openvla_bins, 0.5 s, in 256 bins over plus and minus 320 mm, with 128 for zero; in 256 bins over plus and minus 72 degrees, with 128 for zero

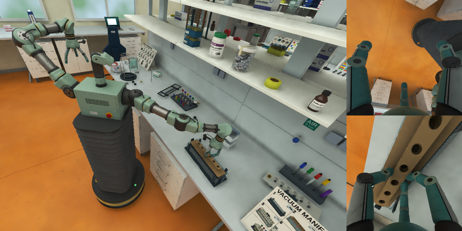R 258 274 1117, -30 78 54, 80 -10 59, 23, tips 0 -34 147, 9 7 145, -12 7 144. L -757 -443 1232, -11 76 64, 99 14 0, 142, tips 0 82 147, 71 -41 147, -71 -41 147. Base. Camera 1903, 11 -76 -64

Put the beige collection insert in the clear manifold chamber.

128 131 132 128 129 127 15 128 128 128 128 128 128 128 128 128 128 128 128 128 128 128 255 128 128 128 128 128 128 128 128 128 128 128 128
